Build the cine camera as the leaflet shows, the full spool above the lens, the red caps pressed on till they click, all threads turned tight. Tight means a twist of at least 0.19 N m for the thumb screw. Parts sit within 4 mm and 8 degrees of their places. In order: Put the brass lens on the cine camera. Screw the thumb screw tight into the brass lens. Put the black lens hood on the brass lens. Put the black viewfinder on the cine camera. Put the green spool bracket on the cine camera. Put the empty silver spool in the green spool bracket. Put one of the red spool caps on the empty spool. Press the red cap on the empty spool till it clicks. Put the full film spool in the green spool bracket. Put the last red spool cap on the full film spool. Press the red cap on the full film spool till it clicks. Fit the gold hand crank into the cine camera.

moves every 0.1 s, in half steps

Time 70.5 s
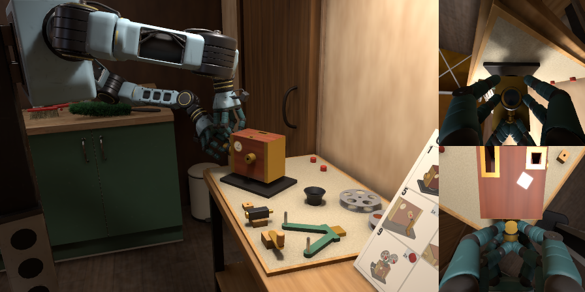C516 R508570525510599487424499435015t518484631i519515631m481505628r481495628e497506455 L503585530553564445572500570036t519526631i519474631m481474631r481527631e400538583

R508498508499588498500
R503498503499552498500
hold
R497498499500508500500
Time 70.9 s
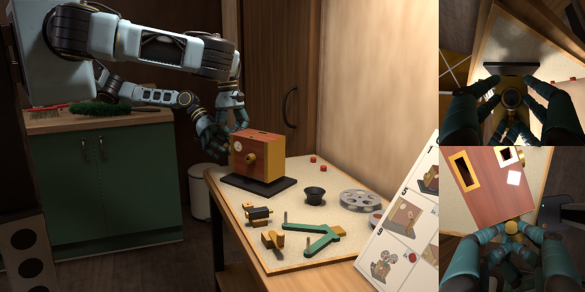C516 R509570525506598484408499460015t517484631i519515631m481505628r481495628e496507458 L503585530553564445572500570036t519526631i519474631m481474631r481527631e400538583

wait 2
Rt501518493i500477489m500486493r500514493
R495498498t501514495i500482492m500491496r500509496
R491498495502476499500t501511497i499486495m500495498r500505498
R485498491502438499500t501509497i499489496m500497499r500503499e507488480
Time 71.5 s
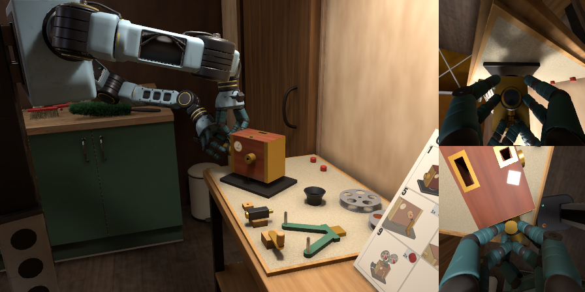C516 R508570525507599484409499458016t517483631i519515631m481506628r481494628e496507458 L503585530553564445572500570036t519526631i519474631m481474631r481527631e400538583

R481498486502400499500t501508498i499492497m500499500r500501500
R480498483500380500500t501508498i499493498m500501500r500499500
R482500484500396500500t500507498i499494498m500501500r500499500
R487500490500432500500i499496498m500502500r500498500
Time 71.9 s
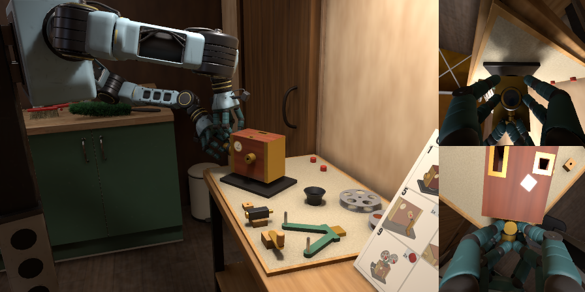C516 R507570523514599491446500416016t520482632i519514631m481507629r481493629e497505452 L503585530553564445572500570036t519526631i519474631m481474631r481527631e400538583

Rt499507498i499497499r500498501
R493498499t499507498i499497499m500502501
hold
Rr500499500
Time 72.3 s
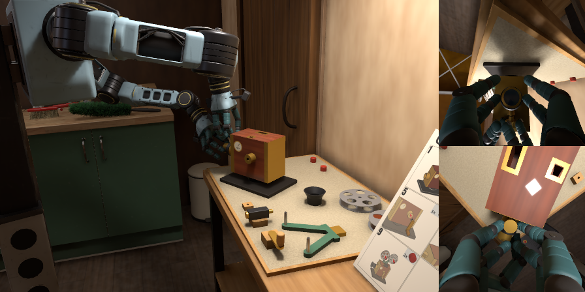C516 R506570523516599493458500409018t519482632i519515631m481509629r481491630e498504451 L503585530553564445572500570036t519526631i519474631m481474631r481527631e400538583

Rt499509497i500494498m500498499r500502499
R496498500t499516493i500484493m500488494r500512494
R496498502498510501500t499523490i500473487m500478488r500522488
R500498506498544501500t499525488i500470484m500477486r500523486 Lm500502500
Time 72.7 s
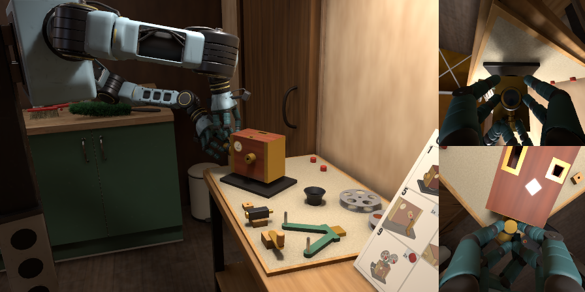C516 R506570523515599493457500410016t519483631i519515631m481506628r481494628e498504451 L503585530553564445572500570036t519526631i519474631m481473631r481527631e400538583

R505498511500584500500
R508498514500614500500
R510498513500620500500 Lm500502499
R508498508500588500500t501523489
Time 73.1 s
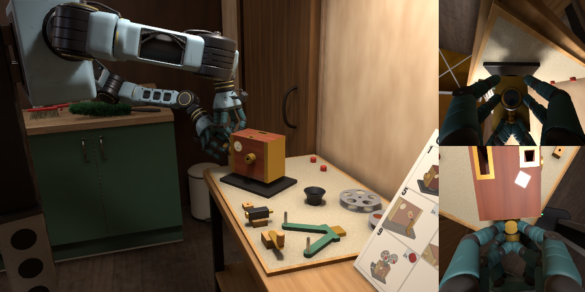C516 R508570525509599486419499441015t518484631i519514631m481505628r481495628e496507457 L503585530553564445572500570036t519526631i519474631m481474631r481527631e400538583

R502498504499552498500
R498498501
Lm500501500
hold
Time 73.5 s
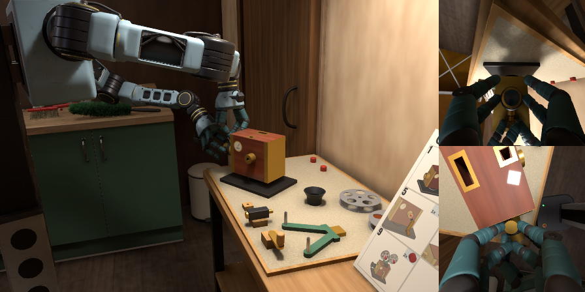C516 R508570525507598484408500460015t518484631i519515631m481505628r481495628e496507458 L503585530553564445572500570036t519526631i519474631m481474631r481527631e400538583

R496498500500502500500
Rt501518493i499477489m500486492r500514492
R495498498t501514495i499482493m500491496r500509496
R491498495500476500500t501512496i499487495m500495498r500505498e504488494
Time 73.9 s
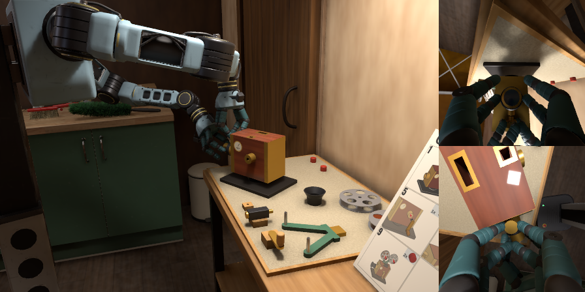C516 R508570525507598484409500460016t518483631i519515631m481505628r481495628e496507459 L503585530553564445572500570036t519526631i519474631m481474631r481527631e400538583

R485498491500436500500t501510497i499490496m500497499r500502499e507484482
R481498486500400500500t501509497i499492497m500499499r500501499
R480498483500380500500t500508498i499493498m500501500r500499500 Lm500501501
R484498483500396500500t500507498i499494498r500499500
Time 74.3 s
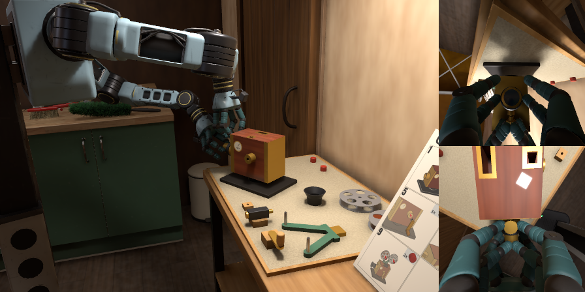C516 R507570524513598488434500425016t520483631i519515631m481507628r481493628e497505454 L503585530553564445572500570036t519526631i519474631m481474631r481527631e400538583

R487498490501432502500i499496499m500502501r500498501
Rt499507498i499497499
Rt499507498m500502501r500498501
hold
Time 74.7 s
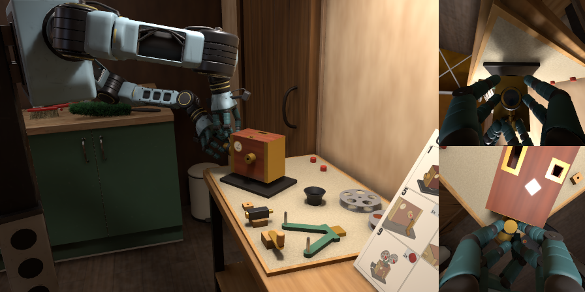C516 R506570523515599493458500409018t520482632i519516631m481508629r481491629e498504451 L502585530553564445572500570036t519526631i519474631m481473632r481527631e400538583

R495498498500500500500t499506498 Lm500502499
Rm500502500
Ri500497499r500499500
hold
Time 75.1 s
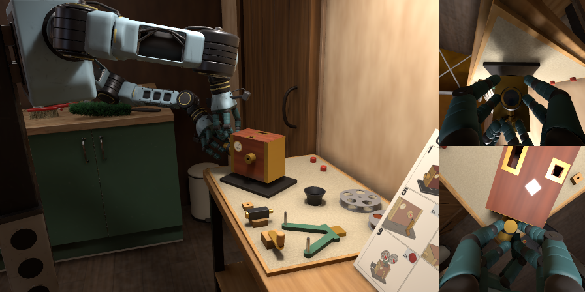C516 R506570523515599493458500409018t520482632i519516631m481510630r481490630e498504451 L503585530553564445572500570036t519526631i519474631m481474631r481527631e400538583

Rt499509497i500494498m500497499r500502499
Rt499516494i500484494m500487495r500512495
R497498499500510500500t499523490i500473487m500477488r500522488
R502498504500546500500t499525488i500470484m500477486r500524486
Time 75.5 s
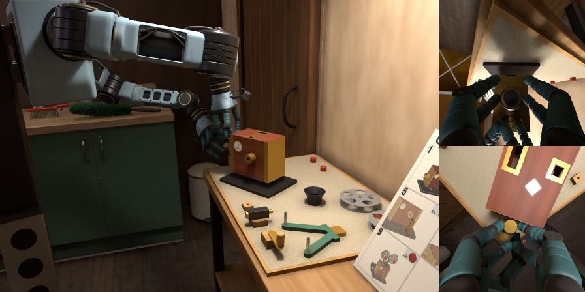C516 R506570523515599493458500409016t519483632i519515631m481505628r481494628e498504451 L503585530553564445572500570036t519526631i519474631m481474631r481527631e400538583

R507498510500584500500
R510498513500614500500
R512498512500620500500t500523489r500521487
R508498508500590500500i500470483
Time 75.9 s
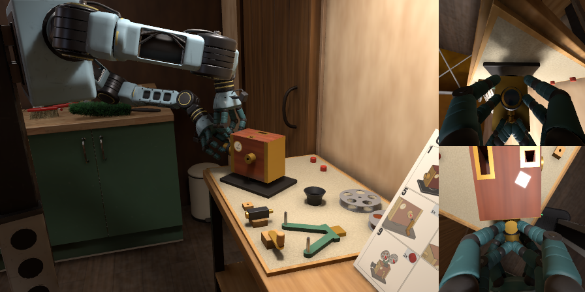C516 R508570525509599486420499441015t518484631i519515631m481505628r481495628e496506456 L502585530553564445572500570036t519526631i519474631m481474631r481527631e400538583

R503498503
R500498500499522498500
R497498499
hold
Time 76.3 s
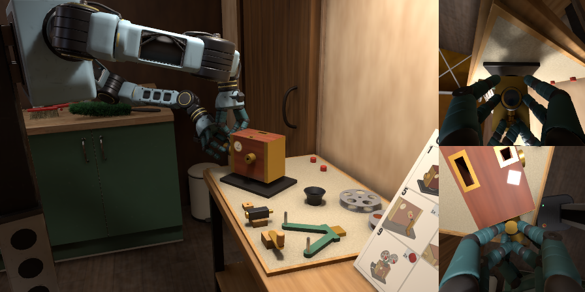C516 R508570525507599484409500459015t517484631i519514631m481505628r481495628e496507458 L503585530553564445572500570036t519526631i519474631m481474631r481527631e400538583

hold
hold
Rt501518492i500477489m500486492r500514492
R495498498500496500500t501514494i500483492m500491495r500509495 Lm500501500
R489498494500462500500t501512496i499487495m500495498r500505498
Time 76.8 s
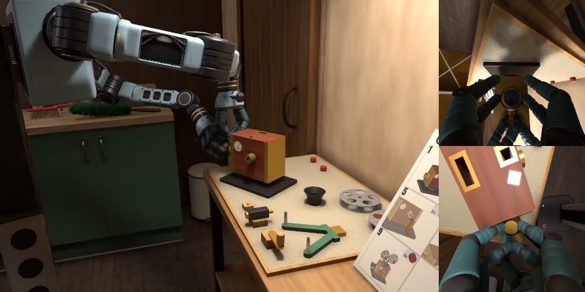C516 R508570525507598484409500458016t517483631i519515631m481506628r481494628e496507458 L503585530553564445572500570036t519526631i519474631m481474631r481527631e400538583

R483498490500422500500t501510497i499490496m500498499r500503499e507488475
R480498484500390500500t501509498i499492497m500499500r500501500e509486466 Lm500501499
R481498482500382500500t501508498i499493498m500501500r500499500e511482459
R486498487500410500500t500507497i499495498m500501500r500499500
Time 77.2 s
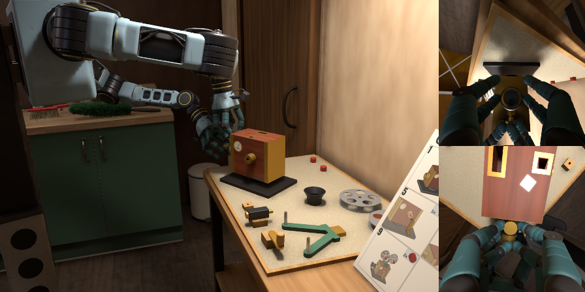C516 R507570523515598490445500417016t520482632i519515631m481507629r481493629e497505453 L503585530553564445572500570036t519526631i519474631m481474631r481527631e400538583

Rt499507498i499496499m500502501r500498501
Ri499497499 Lm500501500
R493498499t499507498m500502501r500498501
R495498498501498502500
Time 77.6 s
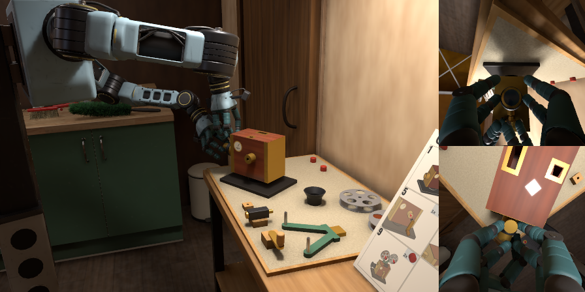C516 R506570523516598493458500409018t519482632i519516631m481509630r481491630e498504451 L503585530553564445572500570036t519526631i519474631m481473631r481527631e400538583

hold
Rt499506498i500497499m500501500r500499500
Rm500501500r500499500
Rt499511496i500490496m500494497r500506497 Lm500501501
Rt499518492i500479491m500484492r500516492
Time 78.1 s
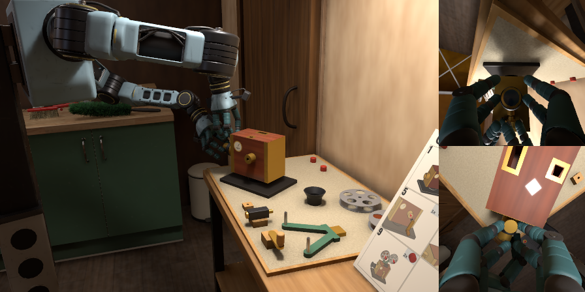C516 R506570523515599493458500409017t519482632i519515631m481508629r481492629e498504451 L503585530553564445572500570036t519526631i519474631m481473631r481527631e400538583

R498500501500522500500t499525488i500469484m500475485r500525485 Lm500502501
R502498506500560500500i500470484 Lm500502500
R507498512500598500500
R512498512500622500500
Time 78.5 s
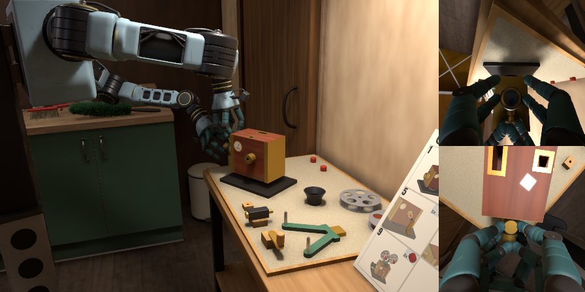C516 R507570524512599489432500427015t517484631i519514631m481505628r481495628e497505453 L502585530553564445572500570036t519526631i519474631m481473632r481527631e400538583

R511498511498610501500t501523489
R505498507500574500500
R501498502500538500500 Lm500502499
hold
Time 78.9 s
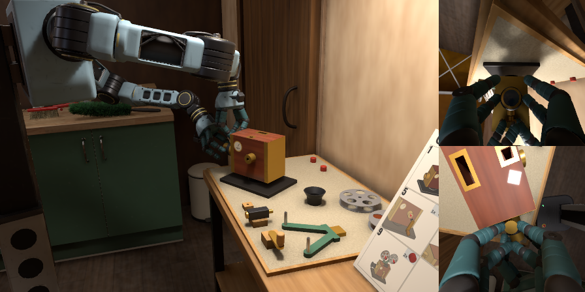C516 R508570525506599485409499458015t518484631i519514631m481505628r481495628e496507458 L503585530553564445572500570036t519526631i519474631m481474631r481527631e400538583

hold
hold
Rt501521490i499474486m500482489r500518489
R494498496500496500500t501516493i499480491m500489494r500512494
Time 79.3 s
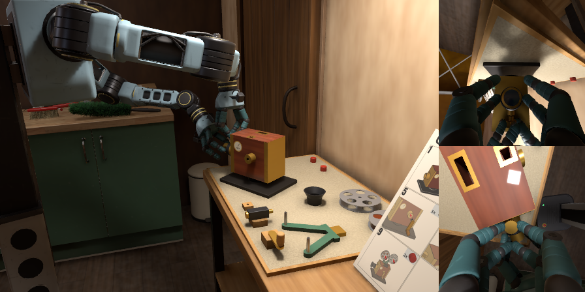C516 R508570525506599485409499459015t518484631i519515631m481505628r481495628e496507458 L503585530553564445572500570036t519526631i519474631m481474631r481527631e400538583

R489498494500462500500t501513496i499485494m500493497r500507497
R483498490499422498500t501511496i499489495m500496498r500504498e507486480 Lm500501500
R480498484499390498500t501509497i499491497m500498499r500502499
R481498482500382500500i499493498m500500499r500500499
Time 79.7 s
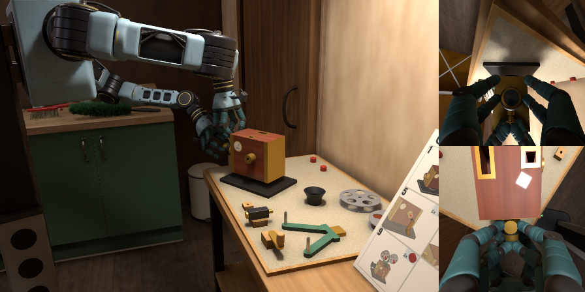C516 R507570524513598488432500426016t519483631i519515631m481506628r481493628e497506455 L503585530553564445572500570036t519526631i519474631m481474631r481527631e400538583

R485498485500410500500t500508497i499494498m500501500r500499500
Rt499507498i499496499m500502501r500498501
R488498498i499497499
Rt499507498i499497499m500502501r500498501
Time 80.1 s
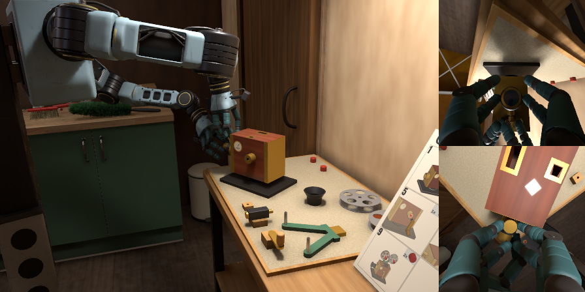C516 R506570523516598493458500409018t520482632i519515631m481508629r481492629e498504451 L503585530553564445572500570036t519526631i519474631m481474631r481527631e400538583

Ri499497499
hold
Rt499512496i499490497m500494498r500506498
R496498500t499519492i500480491m500484492r500516492
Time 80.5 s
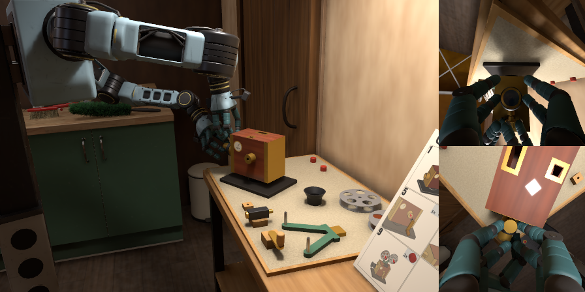C516 R506570523516599493458500409017t520482631i519515631m481507629r481493629e498504451 L503585530553564445572500570036t519526631i519474631m481474631r481527631e400538583

R497498503501522502500t499526488i500470484m500476485r500525485
R501498508501560502500r500522486
R505498513500598500500
R511498515498622501500t500523489m500479487
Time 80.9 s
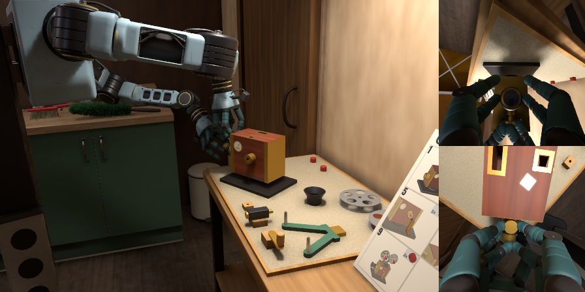C516 R507570524512599489432500427015t518484631i519514631m481505628r481495628e497505454 L503585530553564445572500570036t519526631i519474631m481474631r481527631e400538583

R509498511498610501500i500470483
R505498507500574500500
hold
hold
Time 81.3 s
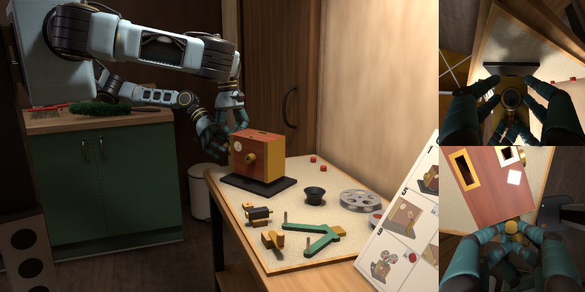C516 R508570525506599485409499458015t518484631i519514631m481505628r481495628e496507458 L503585530553564445572500570036t519526631i519474631m481474631r481527631e400538583

Lm500502500
hold
Rt500521491i500473486m500482490r500518489
Rt500516494i500480491m500489494r500512494
R495498498500496500500t500513496i500485494m500493497r500507497
R489498494500462500500t501511496i500488495m500496498r500504498e504492494
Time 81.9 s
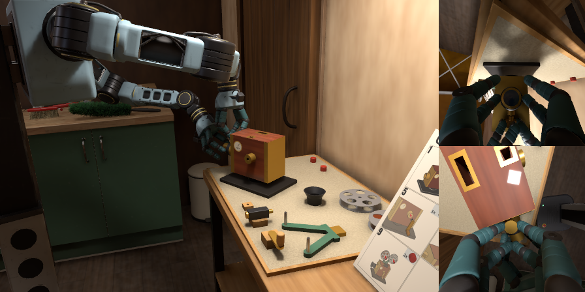C516 R508570525507599485410499457016t518483631i519515631m481506628r481494628e496507458 L503585530553564445572500570036t519526631i519474631m481474631r481527631e400538583

R483498490500424500500t501509497i500491496m500498499r500502499e507486482
R480498484500390500500t501508498i499493498m500500499r500500499
R480498483500382500500i499494498m500501500r500499500
R483498485500410500500t499507498i499495499m500502501r500498501
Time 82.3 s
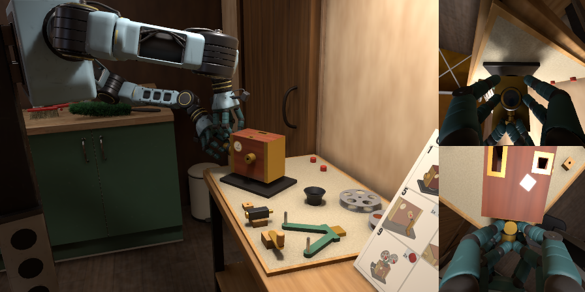C516 R507570523514599491445500417016t520482632i519515631m481507628r481493629e497505453 L503585530553564445572500570036t519526631i519474631m481474631r481527631e400538583

R486498493500448500500i500496499
Rt498507498i500497499m500502501r500498501
hold
Rt499507498i500497499 Lm500502499
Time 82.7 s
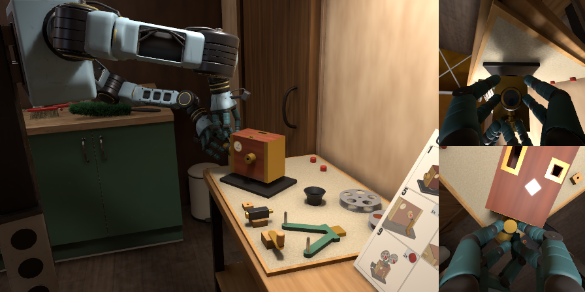C516 R506570523515599493458500409018t519482632i519515631m481509629r481491630e498505451 L503585530553564445572500570036t519526631i519474631m481474631r481527631e400538583

Rm500501501
Rt499512496i500490497m500494498r500506498
R496500500t499519492i500480491m500484492r500516492
R499500503500522500500t499526487i500470484m500475485r500525485
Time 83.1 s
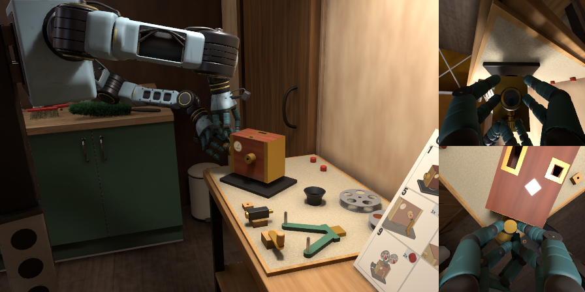C516 R506570523515599493458500409016t519482632i519514631m481506628r481494628e498505451 L503585530553564445572500570036t519526631i519474631m481474631r481527631e400538583

R502500510500560500500r500522486
R506498515500598500500i500471484
R511498515500622500500t500523489 Lm500501500
R509498511500610500500i500470483
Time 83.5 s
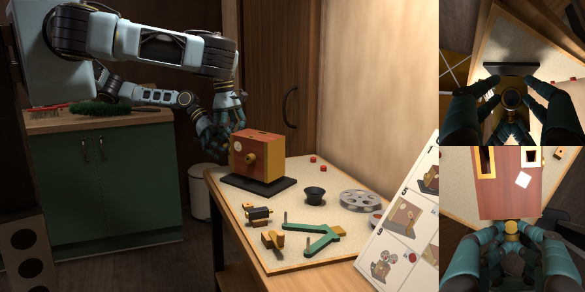C516 R508570525510599486420499440015t517484631i519514631m481505628r481495628e497506456 L503585530553564445572500570036t519526631i519474631m481474631r481527631e400538583

R505498507500574500500
hold
hold
hold
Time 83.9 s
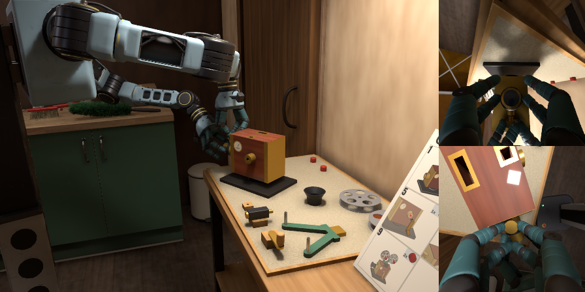C516 R508570525506599484409499459015t517484631i519514631m481505628r481495628e496508458 L503585530553564445572500570036t519526631i519474631m481474631r481527631e400538583

hold
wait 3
R495498498500496500500t501518493i499477489m500486492r500514492
R489498494500462500500t501514494i499483492m500491495r500509495e504490490
R483498490502422499500t501512496i499487494m500495497r500505497e508486477 Lm500502501
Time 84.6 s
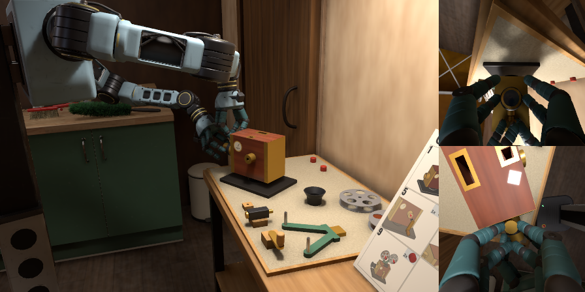C516 R508570525507599485411499455015t518483631i519515631m481505628r481495628e496507458 L503585530553564445572500570036t519526631i519474631m481474631r481527631e400538583

R480498484502390499500t501510497i499490496m500497499r500503499e511482465
R481498482500382500500t500509497i499492497m500499499r500501499
R486498487500410500500t500508498i499494498m500501500r500499500 Lm500502500
R486498493t499507498i499495499
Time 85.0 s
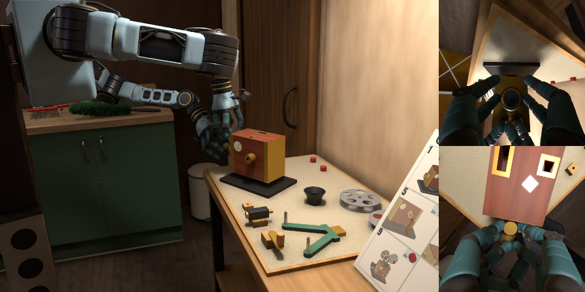C516 R507570523514599491445500416016t519482631i519515631m481507628r481493628e498505452 L503585530553564445572500570036t519526631i519474631m481474632r481527631e400538584

R488498498i499496499m500502501r500498501
Rt499507498i499496499 Lm500502499
R495498498500498500500i499496499m500502501r500498501
Ri499497499
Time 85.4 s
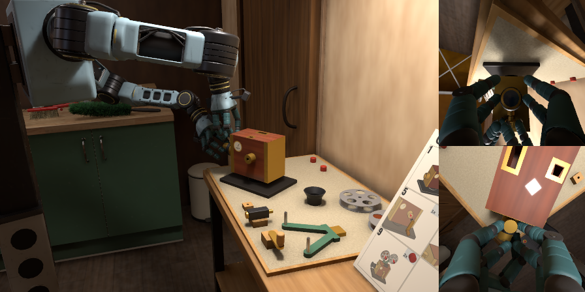C516 R506570523515599493458500409018t519482632i519515631m481509629r481492629e498504451 L503585530553564445572500570036t519526631i519474631m481474632r481527631e400538583

Rt499506498i499497499 Lm500502499
Rt499512496i499490497m500494498r500506498
Rt499519492i499479491m500484492r500516492
R499498503500522500500t499525488i500470484m500475485r500525485
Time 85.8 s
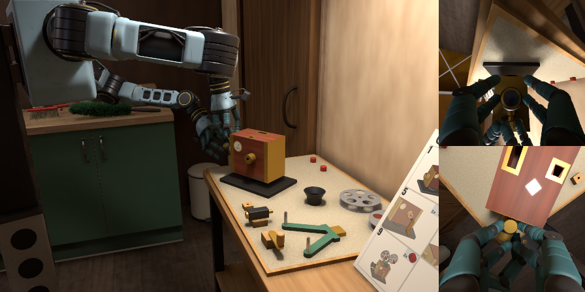C516 R506570523515599493459500409016t519482632i519515631m481506628r481494629e498504451 L503585530553564445572500570036t519526631i519474631m481474631r481527631e400538583

R503498507500562500500m500478486r500522486
R507498512500598500500i500471483
R511498515500622500500
R511498511500610500500t501523489i500470483
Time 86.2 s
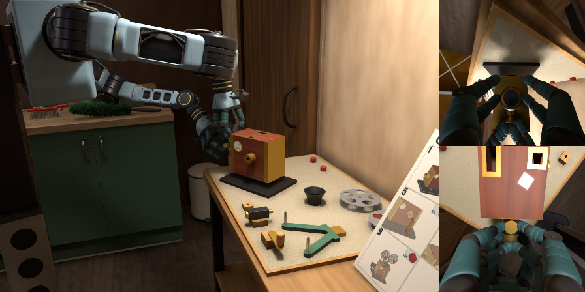C516 R507570524512599489432500427015t518484631i519514631m481505628r481495628e497506455 L503585530553564445572500570036t519526631i519474631m481474631r481527631e400538583

R507498506500574500500
R501498502500538500500
hold
hold
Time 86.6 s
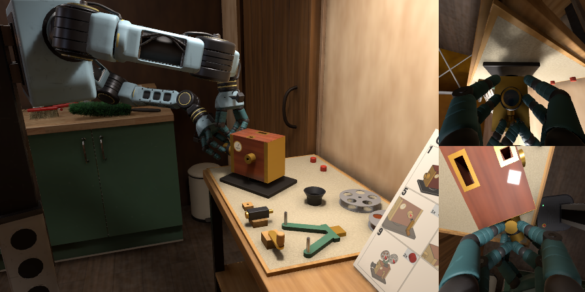C516 R508570525506599485409499459015t518484631i519514631m481505628r481495628e496507458 L503585530553564445572500570036t519526631i519474631m481474631r481527631e400538583

hold
Rt501521491i499473486m500482489r500518489
R495498498500496500500t501516494i499480491m500488494r500511494
R489498494500462500500t501513495i499485493m500493496r500507496
R483498490500422500500t501511496i499488495m500496498r500504498e507486480
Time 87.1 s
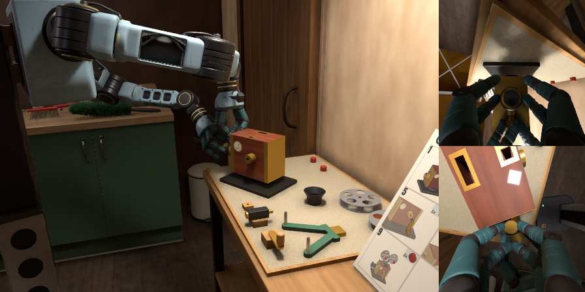C516 R508570525507599485411499455016t518483631i519515631m481505628r481494628e496507458 L503585530553564445572500570036t519526631i519474631m481474631r481527631e400538583

R480498484500390500500t501509497i499491496m500499499r500502499
R480498483500382500500t500508498i499493498m500501500r500501500
R484498487500410500500t499507498i499494498r500499500 Lm500502500
R486498493500448500500i499496499m500501501r500498501
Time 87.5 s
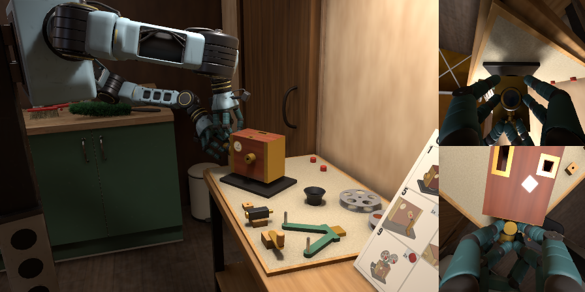C516 R506570523514599491450500413017t520482632i519515631m481508629r481493629e497505452 L503585530553564445572500570036t519526631i519474631m481474631r481527631e400538583

Rt499507498i499497499m500501501r500498501
Ri499497499m500502501r500498501
Ri499497499
Ri499497499r500498500
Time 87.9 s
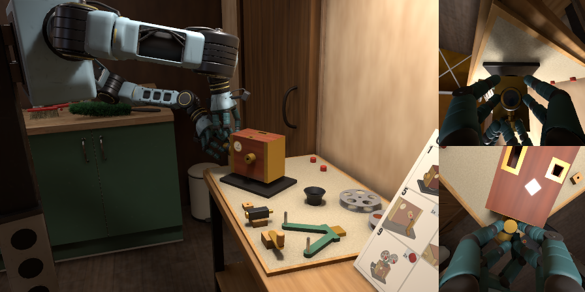C516 R506570523515599493458500409018t519482632i519515631m481509629r481491629e498505451 L503585530553564445572500570036t519526631i519474631m481473631r481527631e400538583

R496498500t499512496i499490497m500494498r500506498
Rt499519492i499479491m500484492r500516492
R497498503502522499500t499525488i500470484m500475485r500525485
R501498508502560499500t499525488
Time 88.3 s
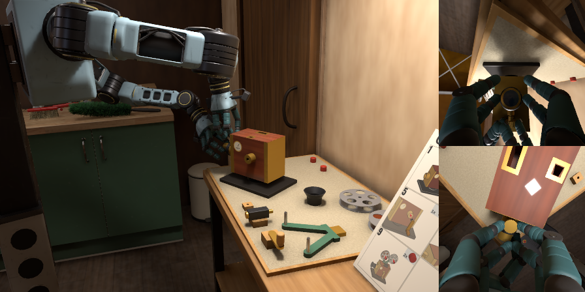C516 R506570523515599492457500410016t519483631i519514631m481505628r481495628e498505451 L503585530553564445572500570036t519526631i519474631m481473631r481527631e400538583

R505498513500598500500
R511498515500622500500t500523489
R509498511500610500500
R505498507500574500500
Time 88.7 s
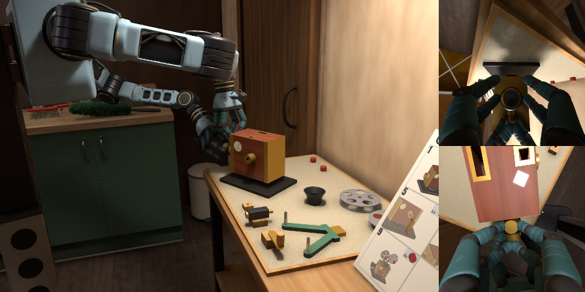C516 R508570525509599486416500446015t518484631i519514631m481505628r481495628e496507457 L503585530553564445572500570036t519526631i519474631m481474631r481527631e400538583

R501498502500538500500
hold
hold
R496498500
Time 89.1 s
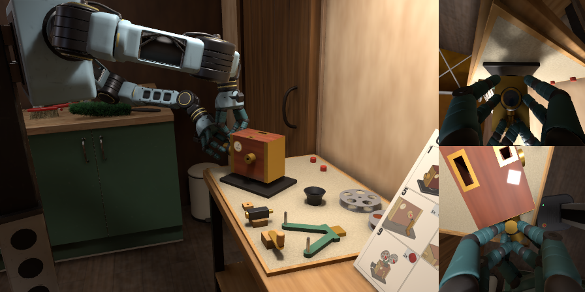C516 R508570525506599484409500459015t518484631i519514631m481505628r481495628e496508458 L503585530553564445572500570036t519526631i519474631m481474631r481527631e400538583

Rt501521491i499473486m500482489r500518489
Rt501516494i499480491m500488494r500511494
R495498498500496500500t501513495i499485493m500493496r500507496
R489498494500462500500t501511496i499488495m500496498r500504498e505488491
R483498490500422500500t501509497i499491497m500499499r500502499
R480498484502390499500t500508498i499492498m500500499r500501500
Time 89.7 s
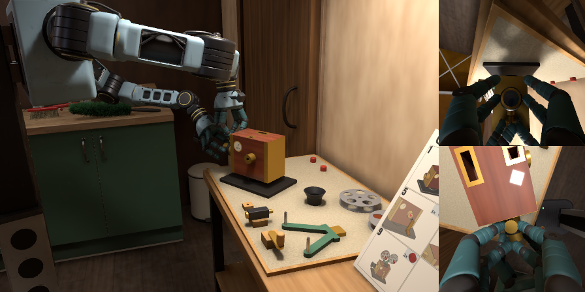C516 R508570525509599486417500445016t519483631i519515631m481506628r481494628e496506457 L503585530553564445572500570036t519526631i519474631m481474631r481527631e400538583

R480498483502382499500t500507498i499494498m500501500r500499500
R485498485500410500500i499495498m500501501r500498501
Rt499507498i499496499m500501501r500498501
Rt499507498i499497499m500502501r500498501
